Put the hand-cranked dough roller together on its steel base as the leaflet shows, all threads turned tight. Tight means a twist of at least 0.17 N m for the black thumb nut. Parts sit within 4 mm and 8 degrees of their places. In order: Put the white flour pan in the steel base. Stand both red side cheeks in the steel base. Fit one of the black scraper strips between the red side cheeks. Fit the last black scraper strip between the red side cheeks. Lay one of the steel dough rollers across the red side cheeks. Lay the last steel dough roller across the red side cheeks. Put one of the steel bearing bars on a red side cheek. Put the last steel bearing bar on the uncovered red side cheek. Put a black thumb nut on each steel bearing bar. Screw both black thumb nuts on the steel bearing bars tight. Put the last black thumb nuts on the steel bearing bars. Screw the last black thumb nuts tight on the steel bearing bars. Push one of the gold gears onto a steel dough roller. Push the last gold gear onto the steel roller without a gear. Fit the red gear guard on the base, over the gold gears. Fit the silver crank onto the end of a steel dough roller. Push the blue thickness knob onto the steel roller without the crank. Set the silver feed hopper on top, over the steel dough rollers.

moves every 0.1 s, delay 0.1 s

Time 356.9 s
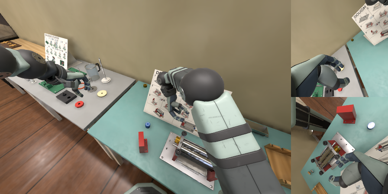C546 R548603325571518432471595495036t513515604i520564605m505563605r492534555e533539295 L434582334500600500483500401030t513482604i520440605m505440605r492466555e399524248

R522458512531506509500
R518469509535508510500
R514477506537510511500
R513482505536513513500
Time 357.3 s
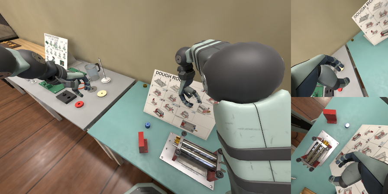C546 R555591330559558443460582542036t513515604i520564605m505563605r492534555e533523280 L433582334500600500483500401030t513482604i520440605m505440605r492466555e399524248

R514484505534515514500
R515485506533517515500
R515486505531518517500
R514486504529518518500
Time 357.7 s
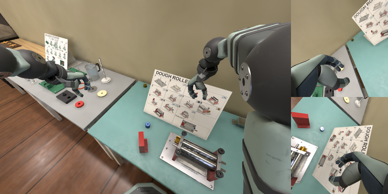C546 R560586334532589468462543582036t513515604i520564605m505563605r492534555e535514265 L433582335500600500483500401030t513482604i520440605m505440605r492466555e399524248

R514486503527519519500
R513488503523517517500e514490480
R509492502516513514500
R505495501510508509500
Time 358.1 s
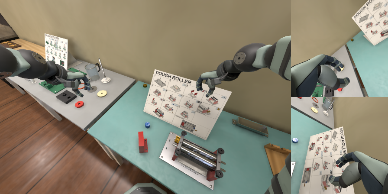C546 R563581336504600495478506597036t513515604i520564605m505563605r492534555e541509256 L433582335500600500483500401030t513482604i520440605m505440605r492466555e399525248

R503498500505504504500
hold
hold
R500499499
hold
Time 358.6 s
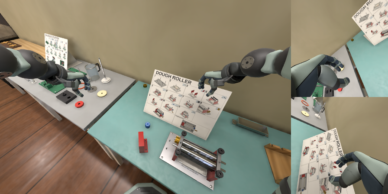C546 R564581337500600499481501598036t513515604i520564605m505563605r492534555e543508255 L433582335500600500483500401030t513482604i520440605m505440605r492466555e399524248

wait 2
B501500497
B503501488
B506503474
B509505459
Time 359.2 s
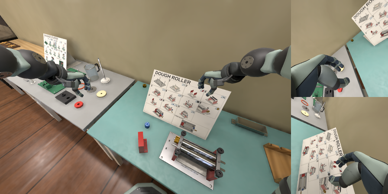C546 R564581337500600499481501598036t513515604i520564605m505563605r492534555e543508255 L433582335500600500483500401030t513482604i520440605m505440605r492466555e399525250

B512506446
B514507435
B516507428
B518507424
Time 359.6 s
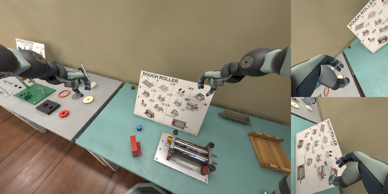C546 R564581337500600499481501598036t513515604i520564605m505563605r492534555e543508255 L433582335500600500483500401030t513482604i520440605m505440605r492466555e400524252

B518507424
B517508426
B515507432
B513506441
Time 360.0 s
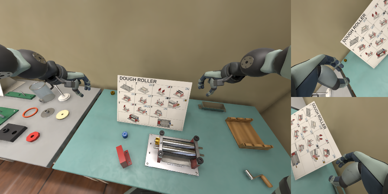C546 R564581337500600499481501598036t513515604i520564605m505563605r492534555e543508254 L433582335500600499483499401030t513482604i520440605m505440605r492466555e399524251

B511505452
B508504465
B504502480
hold
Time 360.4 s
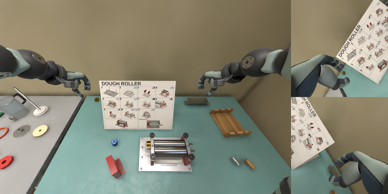C546 R564581336500600499481501598036t513515604i520564605m505563605r492534555e543508254 L433582334500600499483499401030t513482604i520440605m505440605r492466555e399524248

hold
hold
hold
hold
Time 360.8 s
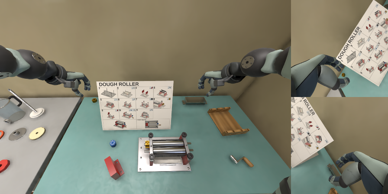C546 R564581337500600499481501598036t513515604i520564605m505563605r492534555e542508255 L433582335500600500483500401030t513482604i520440605m505440605r492466555e399525248

hold
hold
hold
L496502506501502501500t500502500i500498500m500498500e498505509
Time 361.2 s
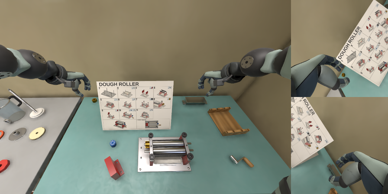C546 R564581337500600499481501598036t513515604i520564605m505563605r492534555e542508255 L433582335500600500483500401030t513482604i520440605m505440605r492466555e399524248

L490507517502504503500t500505500i500495500m500494500e494511518
L481513532503506505500t500509500i500491500m500491500e493517528
L475517542504507507500t500509500i500491500m500491500e498516532
L471520548504509508500
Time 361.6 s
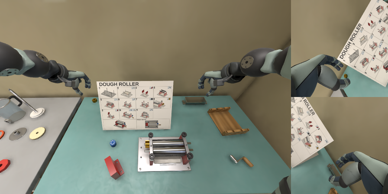C546 R564581337500600499481501598036t513515604i520564605m505563605r492534555e542509255 L428585344495600503477501403042t513488604i520433605m505433606r492466555e397530258

L472520548504510509500
L472523547504509509500
L474527545504509509500
L475535542504508508500
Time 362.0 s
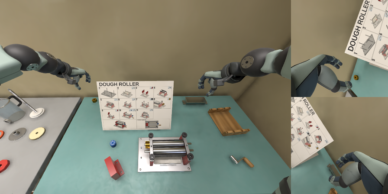C546 R564581337500600499481501598036t513515604i520564605m505563605r492534555e542508255 L415595364483598508464502407051t513492604i520429605m505429605r492466555e401535272

L478542538503507508500
L482550531503506506500
L486554525502505505500
L488557520502504504500
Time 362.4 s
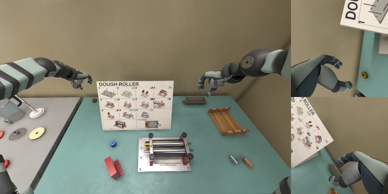C546 R564581336500600499481501598036t513515604i520564605m505563605r492534555e542508254 L406614379475596514455501411051t513492604i520429605m505429605r492466555e404548285

L491557518502504504500
L492554516502503504500
L493550513501502503500
L496538508
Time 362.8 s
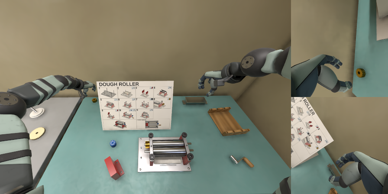C546 R564581336500600499481501598036t513515604i520564605m505563605r492534555e543508254 L401637387470594516451499413051t513492604i520429605m505429605r492466555e408564295

L499526502501501501500
L501513499
hold
hold
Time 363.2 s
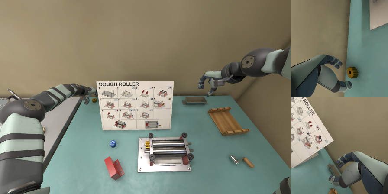C546 R564581336500600499481501598036t513515604i520564605m505563605r492534555e542508254 L400647389469594517449499414051t513492604i520429605m505429605r492466555e409570296

hold
hold
hold
hold
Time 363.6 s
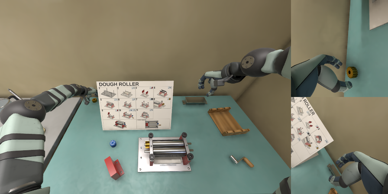C546 R564581336500600499481501598036t513515604i520564605m505563605r492534555e542508254 L400647389469594517450499414051t513492604i520429605m505429605r492466555e409570296

L502498498
hold
L502498499
hold
